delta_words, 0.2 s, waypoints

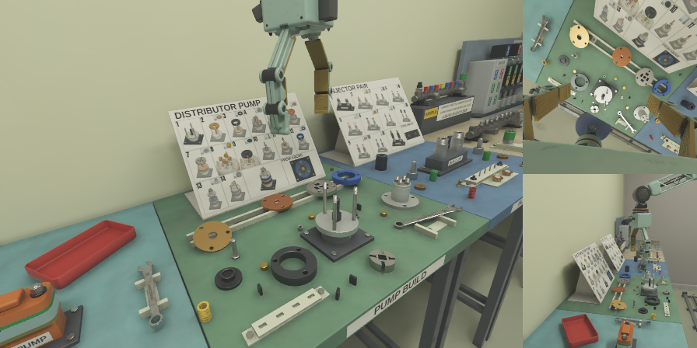R 77 101 506, 1 100 1, 56 -2 83, 176. Base. Camera 344, -3 37 93, 100 9 0

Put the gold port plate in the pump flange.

R left 14 down 12 near 21 tipnear 1 cw 4 tipleft 1 B500500500
